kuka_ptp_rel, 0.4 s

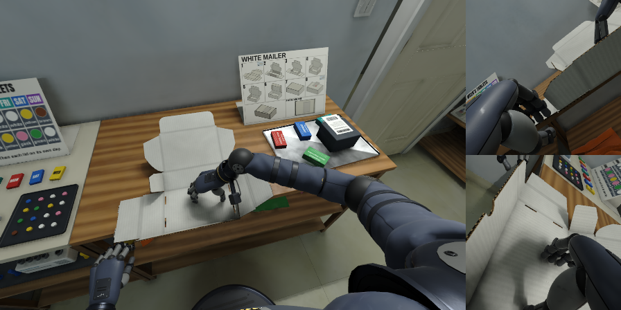R joints 41 31 -65 99 63 -56 -22, 454 -15 17, 1 1 -100, 23 97 2, 76, tips 16 0 124, 21 90 125, 4 91 125, -13 93 122, -28 94 107. L joints -41 47 -25 123 -86 -38 113, 334 231 18, 64 -8 -76, -76 8 -65, 16, tips 16 -32 124, 21 -63 126, 4 -62 125, -12 -62 122, -28 -64 109. Torso joints 729. Base. Head -14 50. Camera 122 -19 636, 62 -16 -77, -24 -97 0

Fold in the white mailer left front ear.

R: PTP_REL {A1 -0.02, A2 0.05, A3 0.01, A4 0.05, A5 0.03, A6 0.03, A7 -0.04}
R: GRIP(73.7)
R: SET_thumb({thumb_x -0.4, thumb_y -1.0, thumb_z 0.4})
R: SET_index({index_x 0.0, index_y 1.2, index_z 0.0})
R: SET_middle({middle_x 0.3, middle_y 1.0, middle_z -0.8})
L: PTP_REL {A1 6.68, A2 -8.71, A3 -10.62, A4 -14.47, A5 -28.01, A6 -13.86, A7 16.34}
L: GRIP(3.6)
L: SET_thumb({thumb_x 0.0, thumb_y -3.9, thumb_z -1.4})
L: SET_index({index_x 0.0, index_y 5.0, index_z -0.9})
L: SET_middle({middle_x 0.0, middle_y 2.4, middle_z -0.4})
L: SET_ring({ring_x 0.0, ring_y 1.2, ring_z 0.1})
L: SET_little({little_x -0.2, little_y 1.8, little_z 0.0})
